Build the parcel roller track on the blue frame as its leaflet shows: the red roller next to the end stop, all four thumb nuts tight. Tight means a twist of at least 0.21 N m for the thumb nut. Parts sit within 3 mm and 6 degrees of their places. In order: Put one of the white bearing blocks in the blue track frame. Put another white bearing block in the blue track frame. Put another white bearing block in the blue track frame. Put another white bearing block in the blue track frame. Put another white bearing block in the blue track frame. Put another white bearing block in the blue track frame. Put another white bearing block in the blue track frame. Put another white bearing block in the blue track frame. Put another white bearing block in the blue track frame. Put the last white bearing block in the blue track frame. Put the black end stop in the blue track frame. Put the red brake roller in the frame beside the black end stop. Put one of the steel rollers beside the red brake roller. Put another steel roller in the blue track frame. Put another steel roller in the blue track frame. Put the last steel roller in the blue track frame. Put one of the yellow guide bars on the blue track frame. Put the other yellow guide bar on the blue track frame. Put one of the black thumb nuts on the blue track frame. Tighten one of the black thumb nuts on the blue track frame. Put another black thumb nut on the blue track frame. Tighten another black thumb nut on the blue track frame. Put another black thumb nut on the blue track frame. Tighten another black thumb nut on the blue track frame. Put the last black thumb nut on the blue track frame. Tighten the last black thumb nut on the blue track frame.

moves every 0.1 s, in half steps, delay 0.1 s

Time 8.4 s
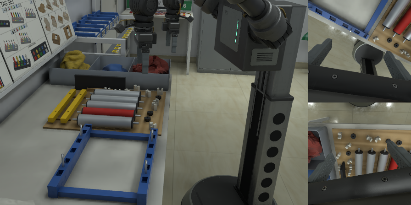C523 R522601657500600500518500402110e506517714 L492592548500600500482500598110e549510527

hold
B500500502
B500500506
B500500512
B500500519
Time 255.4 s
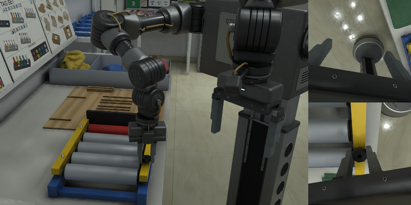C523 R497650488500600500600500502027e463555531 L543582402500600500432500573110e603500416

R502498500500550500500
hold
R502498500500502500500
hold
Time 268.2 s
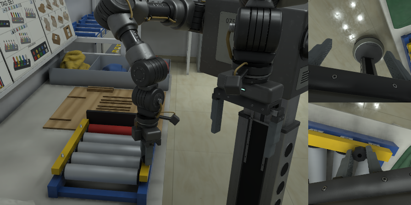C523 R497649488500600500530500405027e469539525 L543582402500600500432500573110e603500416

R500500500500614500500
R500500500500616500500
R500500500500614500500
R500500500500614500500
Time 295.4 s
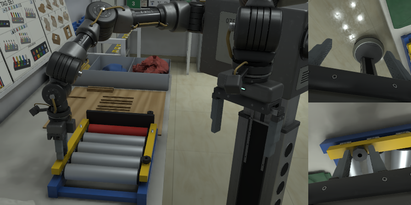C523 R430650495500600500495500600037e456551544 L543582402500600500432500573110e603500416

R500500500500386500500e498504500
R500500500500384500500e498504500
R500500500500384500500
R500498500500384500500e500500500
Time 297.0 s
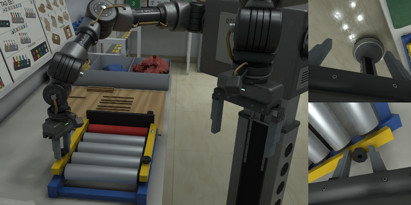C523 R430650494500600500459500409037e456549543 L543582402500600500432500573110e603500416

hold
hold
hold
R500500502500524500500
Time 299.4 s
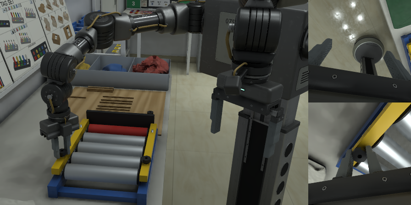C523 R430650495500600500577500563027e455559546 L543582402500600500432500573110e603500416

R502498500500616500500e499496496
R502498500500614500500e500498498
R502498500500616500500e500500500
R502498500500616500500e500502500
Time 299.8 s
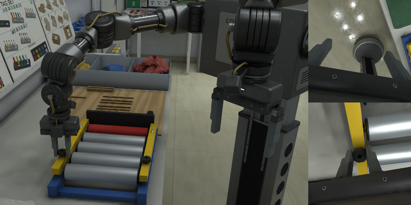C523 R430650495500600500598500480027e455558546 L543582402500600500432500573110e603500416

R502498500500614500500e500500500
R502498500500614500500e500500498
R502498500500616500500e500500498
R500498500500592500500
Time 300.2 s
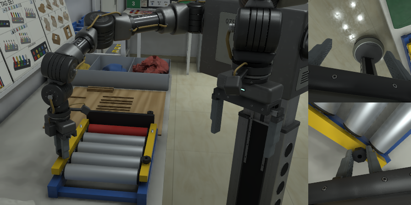C523 R430650495500600500563500423027e455559546 L543582402500600500432500573110e603500416

R500498500500550500500
hold
hold
hold
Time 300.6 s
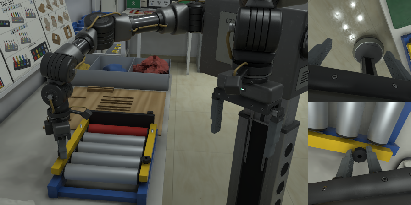C523 R430650495500600500536500407027e455559546 L543582402500600500432500573110e603500416

R500498500500500500510
hold
hold
hold
R502500500500476500500
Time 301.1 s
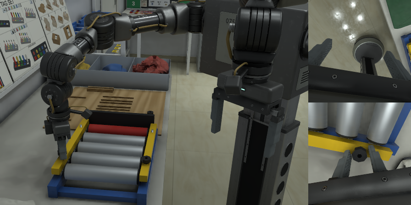C523 R430650494500600500536500407037e455559546 L543582402500600500432500573110e603500416

R502500500500434500500
R500500500500400500500
R500498500500388500500e501474494
R500498500500386500500
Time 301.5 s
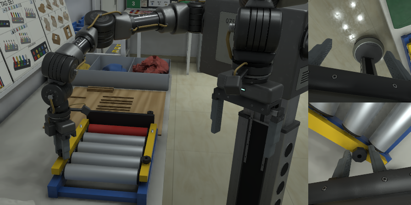C523 R430650494500600500574500433037e455558545 L543582402500600500432500573110e603500416

R500500502500384500500
R500500502500386500500
R500500500500386500500
R500498500500384500500e499490496
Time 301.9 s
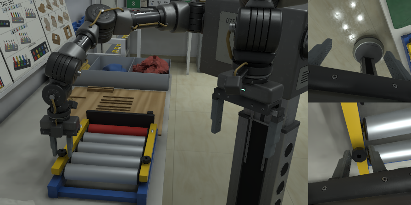C523 R430650495500600500600500505037e455553544 L543582402500600500432500573110e603500416

R502500500500384500500
R500500500500384500500e500498498
R500500500500384500500e500500498
R500500500500386500500e498504500
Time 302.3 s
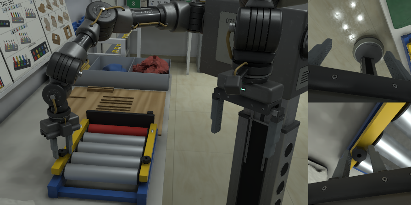C523 R430650494500600500567500574037e456551544 L543582402500600500432500573110e603500416

R500500500500386500500e498502500
R500498500500386500500e500500500
R500498500500386500500e498502500
R500498500500386500500
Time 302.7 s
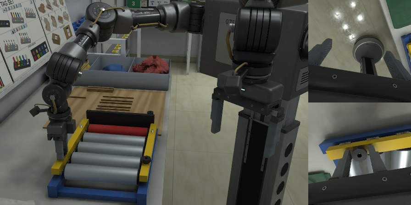C523 R430649494500600500485500599037e456551544 L543582402500600500432500573110e603500416

R500502502500386500500e500500500
R500498500500384500500e498500500
R500500500500386500500e498506502
R500500500500384500500
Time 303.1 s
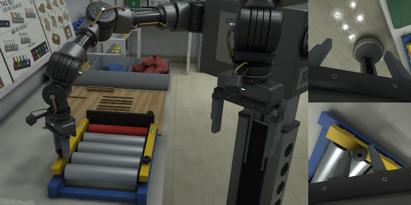C523 R430650495500600500426500567037e456551544 L543582402500600500432500573110e603500416

R500500500500384500500e500494498
R500500500500386500500e498502500
R502500500500386498500
R500500500500386498500e498502500
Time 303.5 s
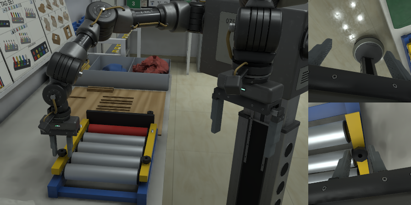C523 R430650495500600500401500485037e456551543 L543582402500600500432500573110e603500416

R500498500500386500500e500502502
R500500502500386500500
R500498500500386500500
R502502502500408500500
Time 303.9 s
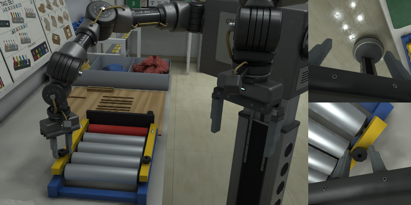C523 R430650495500600500440500420037e456550543 L543582402500600500432500573110e603500416

R500500500500450500500
R500498500500484500500
hold
hold
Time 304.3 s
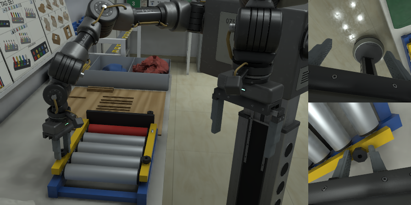C523 R430650494500600500460500409037e456548542 L543582402500600500432500573110e603500416

R500500500500500500463
R500500500
hold
hold
hold
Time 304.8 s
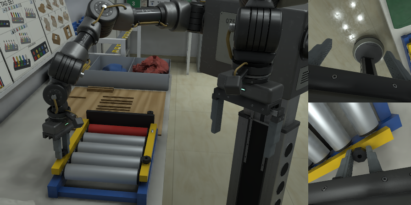C523 R430649494500600500460500409027e456548542 L543582402500600500432500573110e603500416

hold
R500500502500508500500
R500500502500544500500
R500500502500584500500
R500500502500610500500
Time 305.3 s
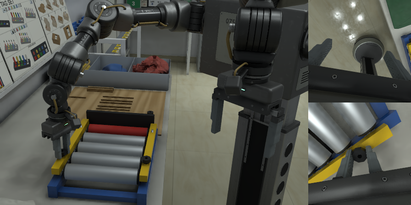C523 R430650494500600500444500417027e456549543 L543582402500600500432500573110e603500416

R500500502500616500500
R500500502500616500500
R500500502500614500500
R500500502500614500500
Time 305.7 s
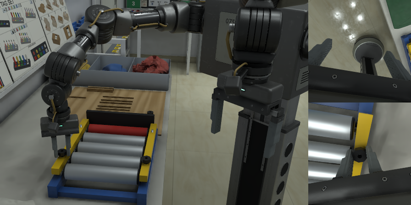C523 R430650494500600500402500481027e455554544 L543582402500600500432500573110e603500416

R502500502500614500500
R502500502500616500500
R502500502500616500500e501510506
R502500502500616500500e500500502
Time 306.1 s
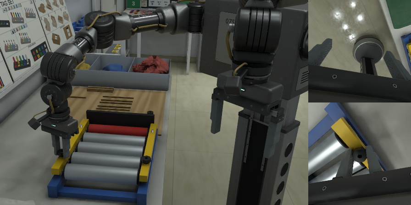C523 R430650494500600500417500556027e455558545 L543582402500600500432500573110e603500416

R502500502500614500500
R504500501500614500500e498502502
R504500501500614500500e498494500
R504500501500616500500
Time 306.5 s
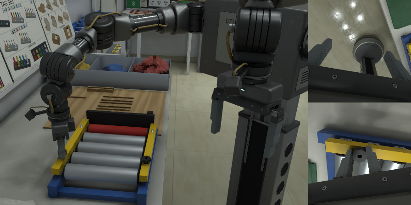C523 R430650494500600500481500598027e455559546 L543582402500600500432500573110e603500416

R504500501500614500500e498498498
R504500499500616500500
R504500499500616500500e499500496
R504498499500616500500e500500500
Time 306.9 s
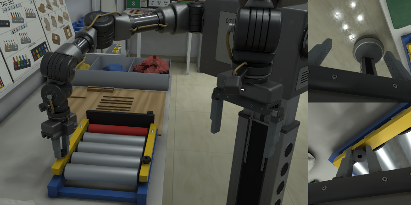C523 R430650495500600500564500577027e455559546 L543582402500600500432500573110e603500416

R504498499500614500500e500494498
R504498499500614500500
R502498500500614500500e499500496
R502498498500616498500e501498494
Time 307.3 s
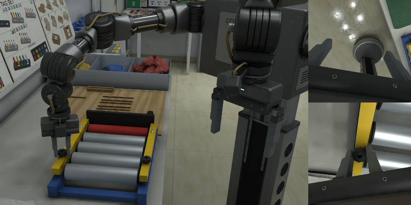C523 R430650495500600500600500510027e455559546 L543582402500600500432500573110e603500416

R502498498500616500500e501498494
R502498498500614500500e502498498
R502498498500614500500e502500500
R500498498500614500500e502500498
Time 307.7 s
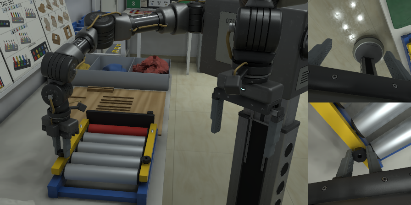C523 R430650495500600500583500445027e455559546 L543582402500600500432500573110e603500416

R500498498500610500500
R500498500500572500500
hold
hold
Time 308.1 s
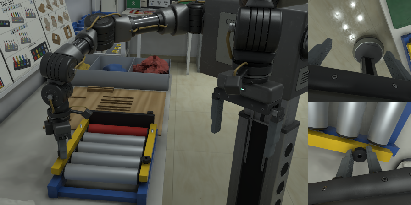C523 R430650495500600500536500407027e455560546 L543582402500600500432500573110e603500416

hold
R500498500500500500510
hold
hold
hold
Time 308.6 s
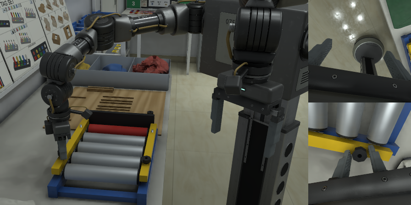C523 R430650495500600500536500407037e455560546 L543582402500600500432500573110e603500416

R500500500500476500500
R500500500500434500500
R500500500500402500500e501476496
R502500500500388500500
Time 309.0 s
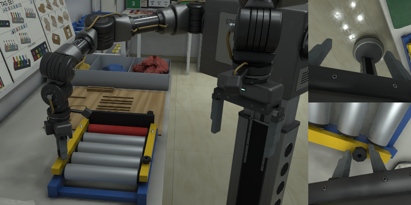C523 R430650494500600500553500415037e455559546 L543582402500600500432500573110e603500416

R500498500500384500500
R502500502500384500500
R498498500500384500500
R500500502500386500500
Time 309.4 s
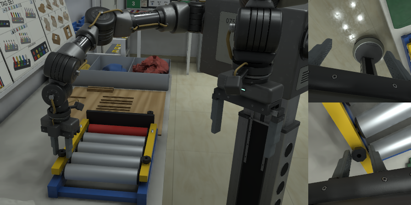C523 R430650494500600500597500476037e455555545 L543582402500600500432500573110e603500416

R500500500500386500500
R500500500500386500500e501488496
R500498500500386500500e498496498
R500498500500386500500
